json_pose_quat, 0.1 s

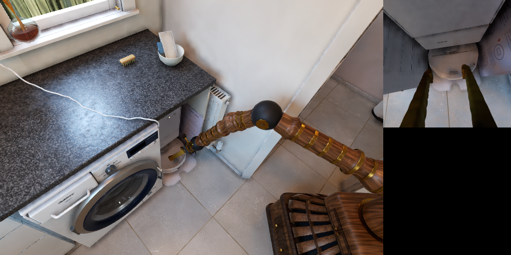R 1001 -539 269, 39 -24 -89, -67 -73 -10, 104. Camera 1001 256 1712, -6 -59 -81, -100 -2 9
{"arm": {"position": [1.001, -0.539, 0.269], "rotation": [0.038, 0.903, -0.362, 0.230], "gripper": 0.104}}

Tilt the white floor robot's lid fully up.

{"arm": {"position": [1.000, -0.554, 0.221], "rotation": [0.072, 0.899, -0.367, 0.228]}}
